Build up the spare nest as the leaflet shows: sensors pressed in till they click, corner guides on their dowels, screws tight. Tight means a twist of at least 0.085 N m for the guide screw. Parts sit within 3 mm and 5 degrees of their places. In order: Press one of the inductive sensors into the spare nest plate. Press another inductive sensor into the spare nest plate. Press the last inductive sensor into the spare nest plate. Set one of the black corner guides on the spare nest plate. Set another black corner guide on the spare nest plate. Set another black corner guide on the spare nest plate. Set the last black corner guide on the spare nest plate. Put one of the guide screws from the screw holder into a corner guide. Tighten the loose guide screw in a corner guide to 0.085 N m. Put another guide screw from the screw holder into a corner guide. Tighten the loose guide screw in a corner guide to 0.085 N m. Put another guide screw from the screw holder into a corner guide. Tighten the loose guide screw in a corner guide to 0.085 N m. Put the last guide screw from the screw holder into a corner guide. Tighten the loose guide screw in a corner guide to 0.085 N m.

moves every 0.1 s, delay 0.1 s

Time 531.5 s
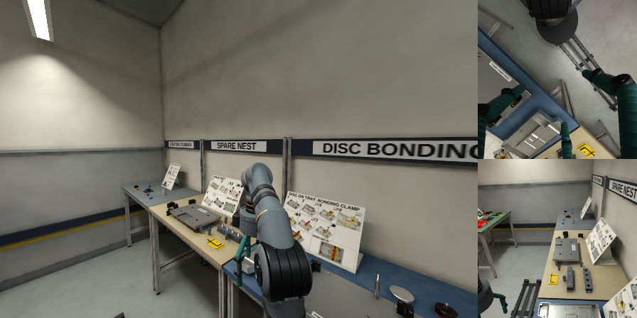C505 R518601375501600500429501429128e524559326 E455506

hold
R500499500
R500495500e500495500
R500491500e500490500
R500486500e500486500
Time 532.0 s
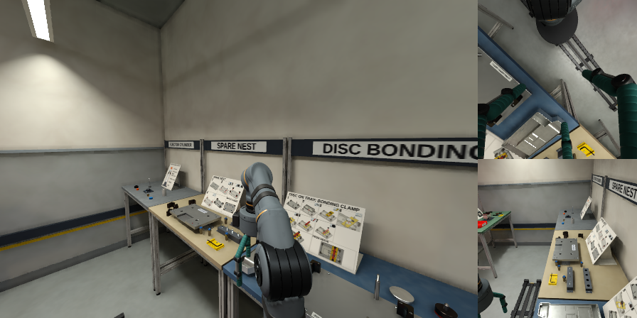C505 R518601375501600500429501429128e524559326 E455506

R500482500e500482500
R500479500e500479501
R500475500e499479503
R500474500e499480504
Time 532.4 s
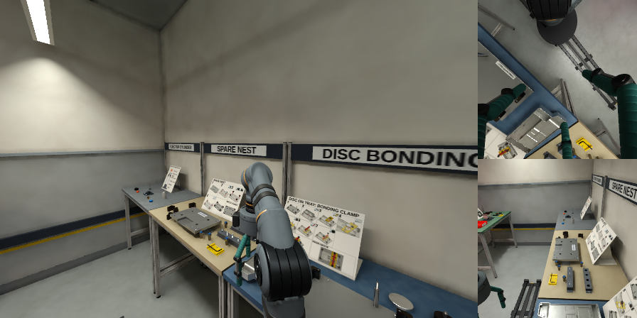C505 R518600375501600500429501429128e524560326 E455506

R500477500e500480503
R500479500e500480501
R500479500e500480501
R500481500e500480500
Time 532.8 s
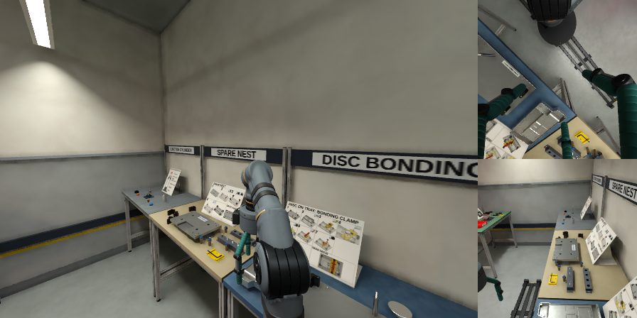C505 R518599375501600500429501429128e524560328 E455506

R500482500e500480499
R500480500e500480500
R500480500e500480500
R500480500e500480501
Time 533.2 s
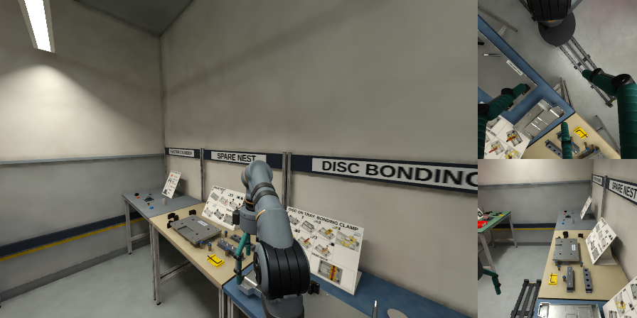C505 R518599375501600500429501429128e524560327 E455506

R500480500e500480500
R500481500e500480499
R500481500e500480499
R500480500e500480500
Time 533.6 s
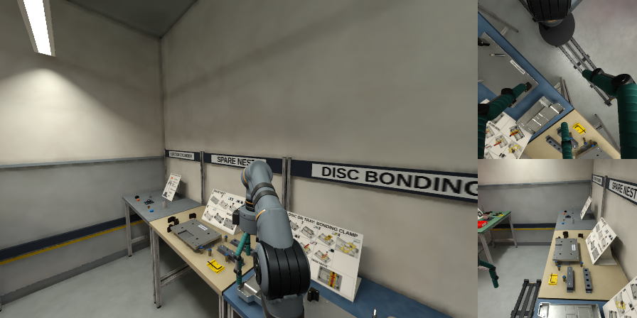C505 R518599375501600500429501429128e524560327 E455506

R500479500e500480501
R500480500e500480500
R501481500e500480500
R500480500e500480500
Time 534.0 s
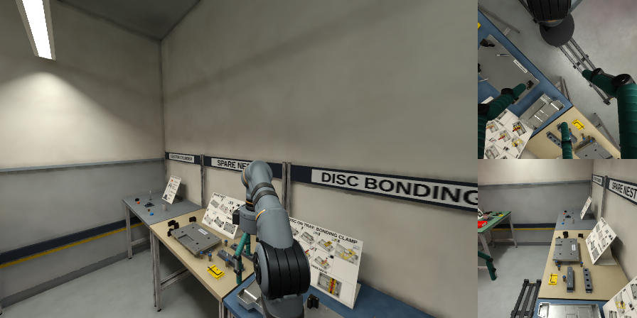C505 R518599375501600500429501429128e524560327 E455506

R500480500e500480500
R500480500e500480500
R500481500e500480500
R500480501e500480500
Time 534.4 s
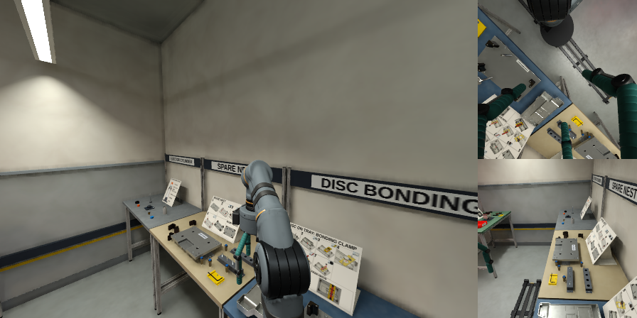C505 R518599375501600500429501429128e524559327 E455506

R500479500e500479500
R500481500e500479499
R500484500e501479497
R500488500e501482496
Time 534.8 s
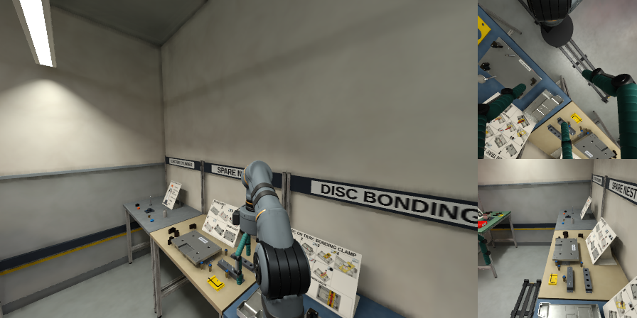C505 R518600375501600500429501429128e524560327 E455506

R500492500e501489497
hold
hold
hold
B501500499
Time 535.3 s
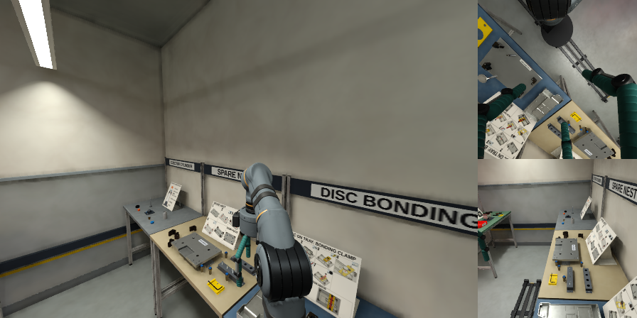C505 R518601375501600500429501429128e524559326 E455506

B503500497
B507500495
B510500492
B513500489
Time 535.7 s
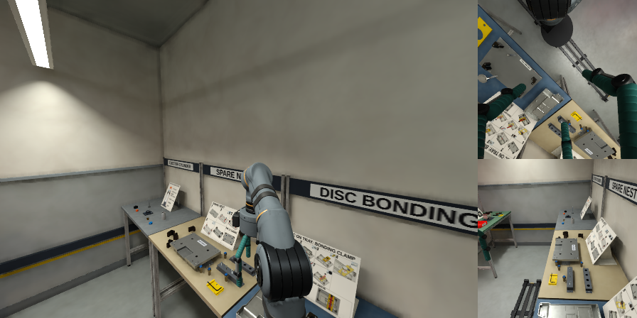C505 R518601375501600500429501429128e524559326 E455506

B517500487
B521501484
B524501481
B527501479
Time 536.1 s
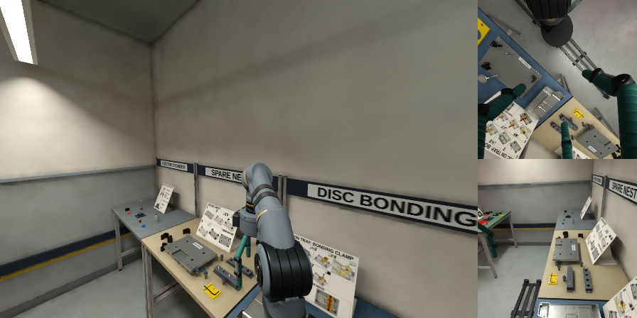C505 R518601375501600500429501429128e525559326 E455506

B530502477
B534503474
B537504472
B540504470
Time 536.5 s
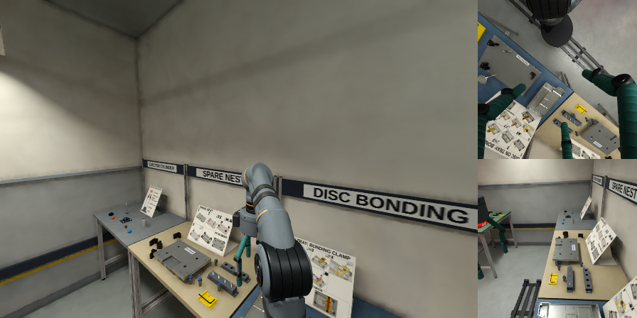C505 R518601375500600500429501429128e525559325 E455506

B544506468
B547508466
B550509464
B552512462
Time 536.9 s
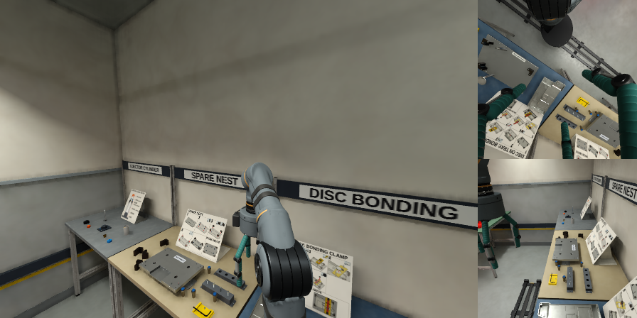C505 R518601375500600500429500429128e526559325 E455506

B555514461
B557516459
B560519458
B561521457
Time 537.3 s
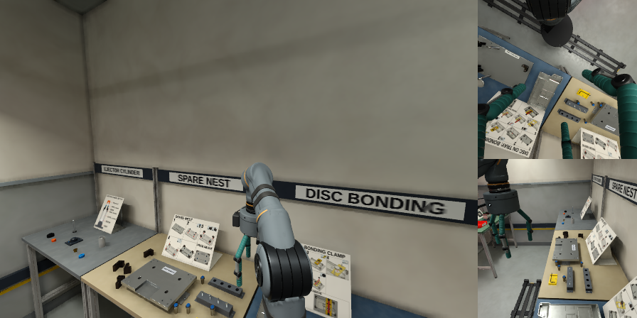C505 R518601375500600500429500429128e524559326 E455506

B563524455
B564527454
B564531454
B564533453
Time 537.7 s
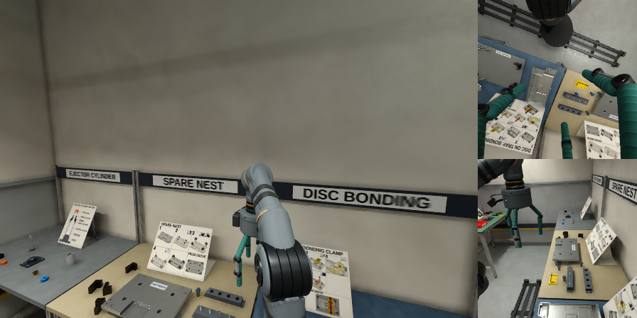C505 R518601375500600500429500429128e527559325 E455506

B564535452
B564539452
B563541452
B561544452
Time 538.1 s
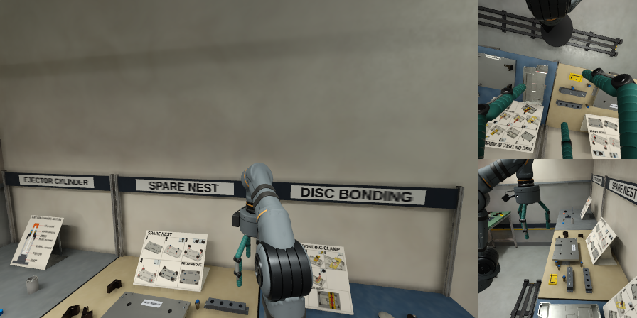C505 R518601375500600500429500429128e527559325 E455506

B559546452
B557547452
B555549452
B552550453
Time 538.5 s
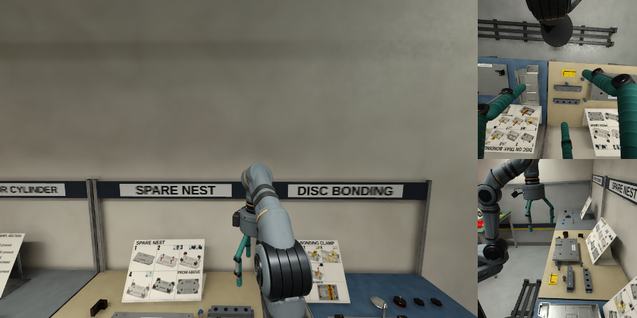C505 R518601375500600500429500429128e527559326 E455506

B549551454
B546552454
B543552455
B540551456
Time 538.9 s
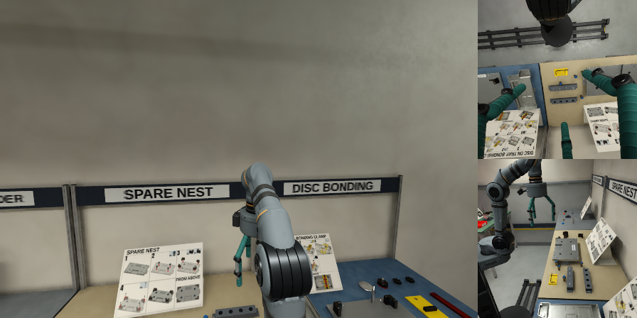C505 R518601375501600500429500429128e527559327 E455506

B536550458
B533549459
B530548461
B527547462
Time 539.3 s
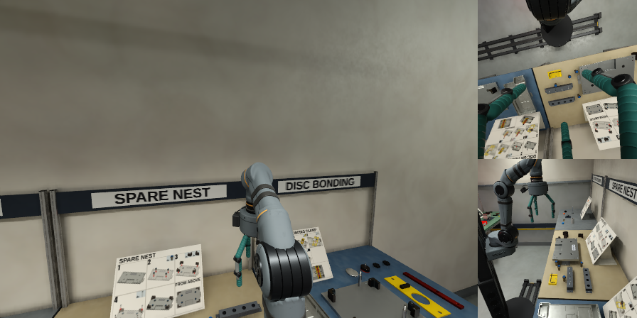C505 R518601375501600500429501429128e527559327 E455506

B525545464
B522542466
B518540468
B516537469
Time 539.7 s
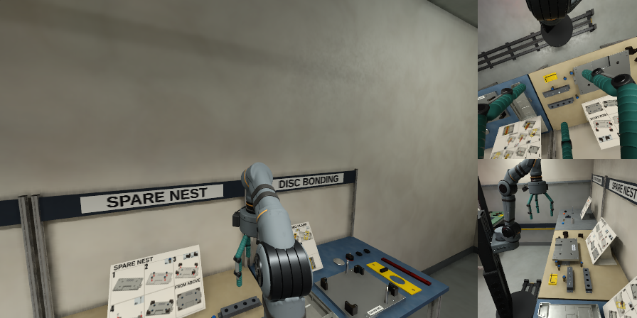C505 R518601375501600500429501429128e526559327 E455506

B515534472
B512532474
B510529477
B509526479
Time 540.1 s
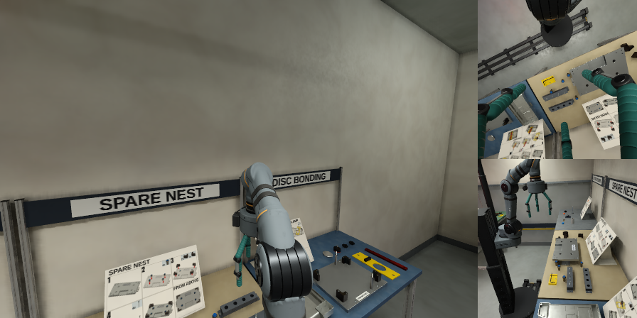C505 R518601375501600500429501429128e526559327 E455506

B507522481
B506519483
B505516486
B504514489
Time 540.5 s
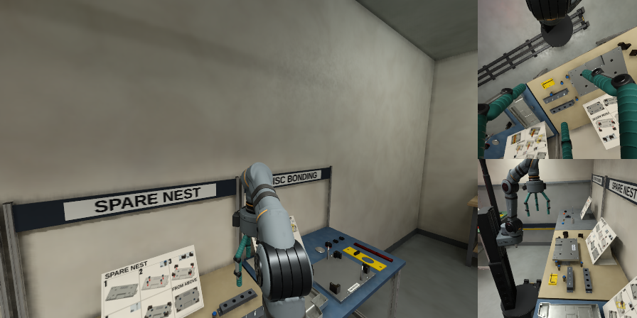C505 R518601375501600500429501429128e524559326 E455506

B503510492
B502507495
B500503497
hold
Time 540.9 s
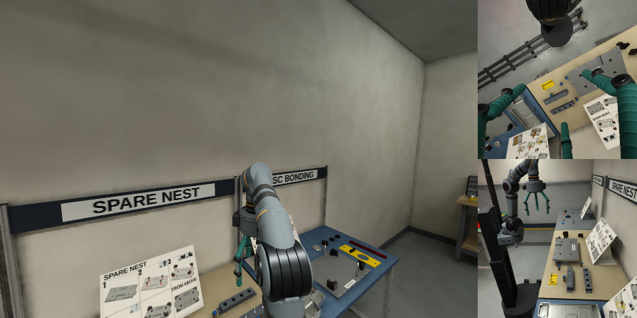C505 R518601375501600500429501429128e525559326 E455506

hold
hold
hold
hold
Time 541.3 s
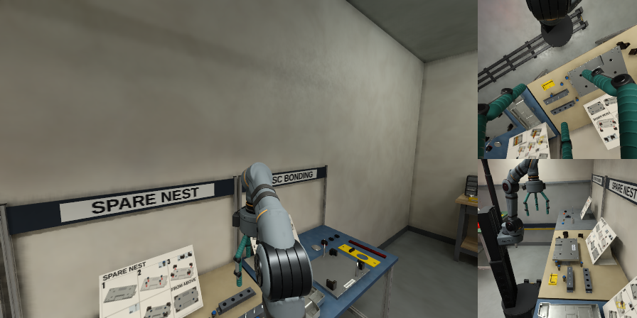C505 R518601375501600500429501429128e524559326 E455506

hold
hold
hold
E501502
E511518
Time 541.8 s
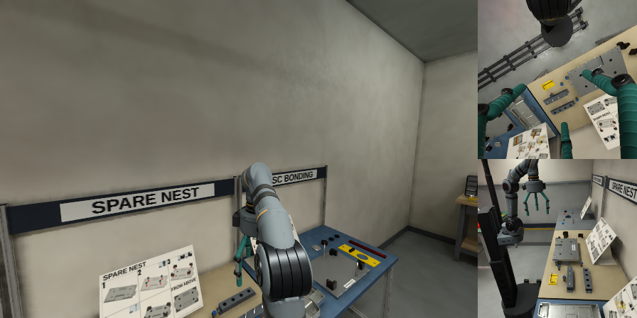C505 R518601375501600500429501429128e524559326 E455506

E529547
E551582
E568610
E577624
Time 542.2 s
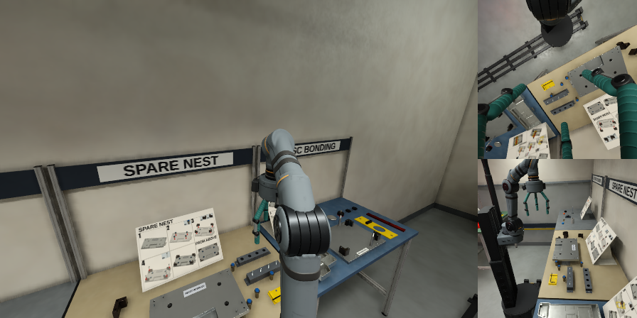C518 R538596371501600500420501440128e538554322 E463519

E575621
E563601
E542567
hold
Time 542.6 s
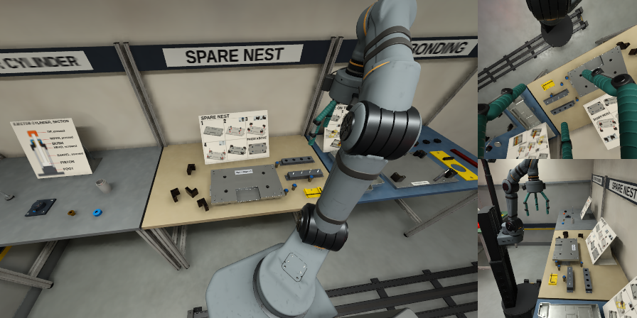C546 R580585357501600500406501466128e565543311 E480547

hold
hold
hold
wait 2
R501496504500499500460
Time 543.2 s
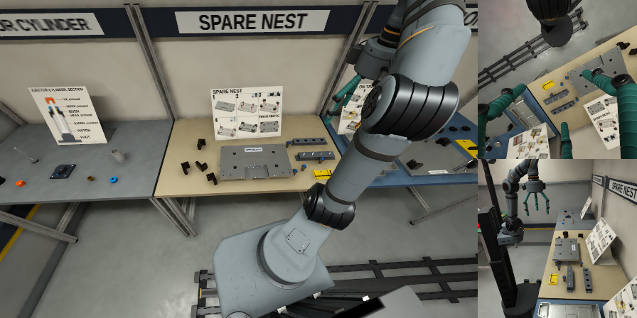C551 R587584354501600500404501471128e569542309 E483552

R502493509500497500460e498502517
R503494513500496500460e490502523
R504503525500492500460e495504529
R506514538500487500460
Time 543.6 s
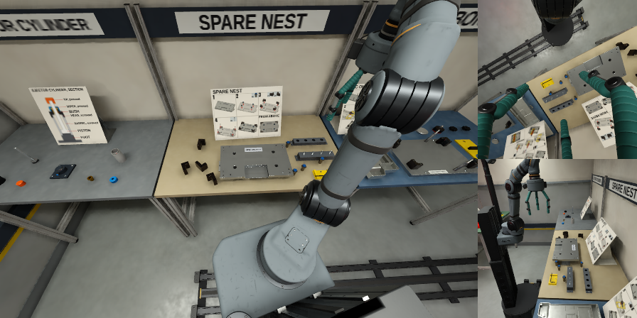C551 R587581358500600500405500468115e567542315 E483552

R511526548499483500460
R512535552500482499460
R509541545501485499460
R505541533502489500466
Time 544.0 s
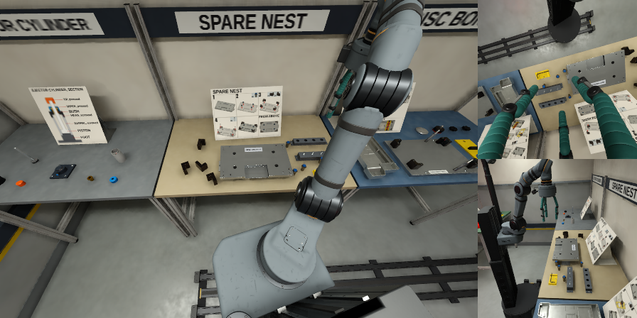C551 R591592376500600498415499447079e570547331 E483552

R504541519502494500500
R503542509
R501542503503499499500
R499542501
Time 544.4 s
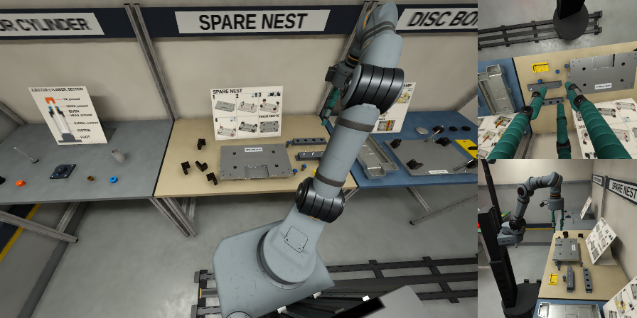C551 R594611386500600498422499438045e572549334 E483552

R499541500
R499542500501501500500
R500543501
R500543500
